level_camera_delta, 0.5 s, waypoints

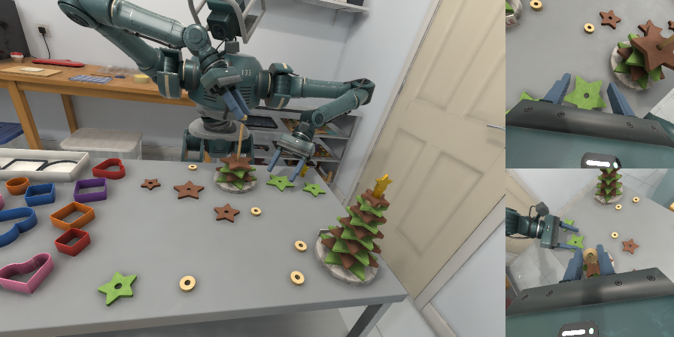R 0 184 606, 64 71 -30, -42 1 -91, 26. L 143 359 619, -41 70 -59, -82 0 57, 69. Base. Camera 1205, 7 50 86, 99 -15 0

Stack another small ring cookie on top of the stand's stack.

R503517501500500500497 L498525500500499500500 B500500500
